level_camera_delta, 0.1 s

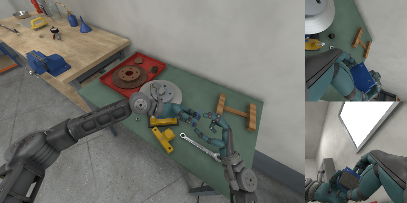R 186 421 217, -82 -3 58, 42 -71 56, 51, tips 15 14 124, 23 80 125, 6 80 125, -10 40 66. L 163 417 238, 85 -1 -53, -39 -70 -60, 74, tips 16 -2 125, 24 -93 125, 6 -91 125, -10 -43 56. Base. Camera 623, 0 79 61, 100 0 0

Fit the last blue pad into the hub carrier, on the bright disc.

R527502487494501492501t500500500i500501500m500501500r500500499 L478503517504506506485t501472498i499516500m500514498r500501501 B500500500
